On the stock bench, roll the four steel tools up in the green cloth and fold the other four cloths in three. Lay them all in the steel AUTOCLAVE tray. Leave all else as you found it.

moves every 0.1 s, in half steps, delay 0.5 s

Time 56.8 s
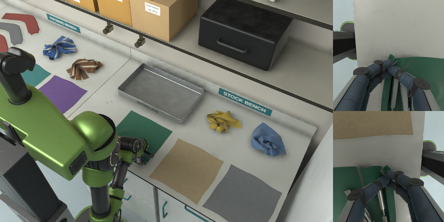C550 R466860465500600499447499415000t500493645i512503647m488503647e437819368 L420860494499600498553502584000t500508645i512499646m488499647e333822448

hold
hold
hold
hold
hold
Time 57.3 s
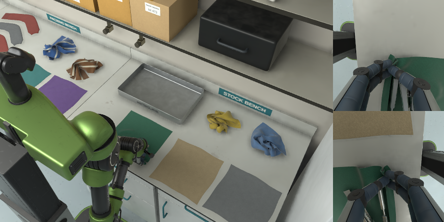C550 R466860465500600499447499415000t500493645i512503647m488503647e437819368 L420860494499600498553502584000t500508645i512499646m488499647e333822448

hold
hold
hold
hold
hold
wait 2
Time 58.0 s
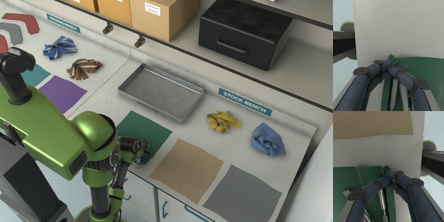C550 R466860465500600499447499415000t500493645i512503647m488503647e437819369 L420860494499600498553502584000t500508645i512499646m488499647e333822448

hold
hold
hold
hold
hold
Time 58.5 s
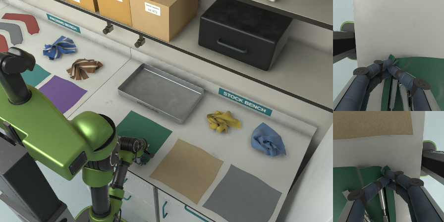C550 R466860465500600499447499415000t500493645i512503647m488503647e437819369 L420860494499600498553502584000t500508645i512499646m488499647e333822448

hold
hold
hold
R502498502 L500498502
R502490502 L500490502
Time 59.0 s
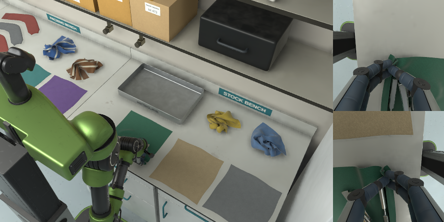C550 R466860465500600499447499415000t500493645i512503647m488503647e437819369 L420860494499600498553502584000t500508645i512499646m488499647e333822448

R505480506500500502500 L503480506
R507472507498500502500 L505472508500500502500
R507468509496500502500 L505470512498500502500
R509468513494500503500 L507470513496500504500
R510470515494500505500 L508472515494500505500
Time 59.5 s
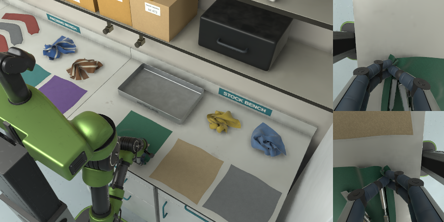C550 R466859465500600499447499415000t500493645i512503647m488503647e437819369 L420859494499600498553502584000t500508645i512499646m488499647e333822448

R512472517494500505500 L510472517494500505500
R512474519492500505500 L510474519492500505500
R514476521492500505500 L512476521492500505500
R514480523490500505500 L512478523493500507500
R514482523490500505500 L514480523493500507500
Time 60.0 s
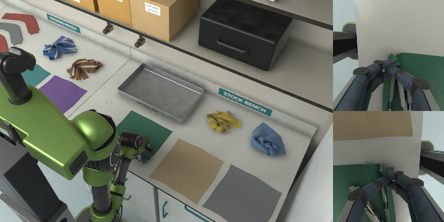C550 R468854467498600496447496415000t500493645i512503647m488503647e438821374 L421854496497600496553505584000t500506644i512498646m488503645e338823450

R517484524490500505500 L515482525492498505500
R517484524490500505500 L515486525490498505500
R514486523492500505500 L515488525492500505500
R512490521494500505500 L512490523492500505500
R509494513 L508492515
